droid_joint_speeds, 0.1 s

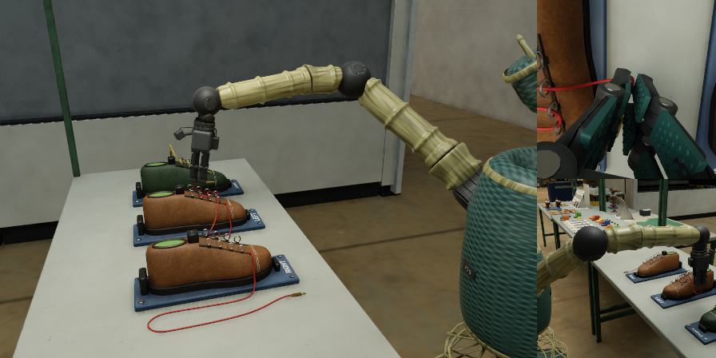R joints 136 34 37 73 -47 -72 21, 903 -356 949, 17 7 -98, -5 -100 -8, 6. Torso joints 367. Camera 767 969 1426, -6 -94 -35, -100 7 -1

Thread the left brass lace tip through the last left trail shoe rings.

[0.06, -0.24, -0.16, -0.07, 0.01, 0.16, 1.16, 1.00, -0.006]
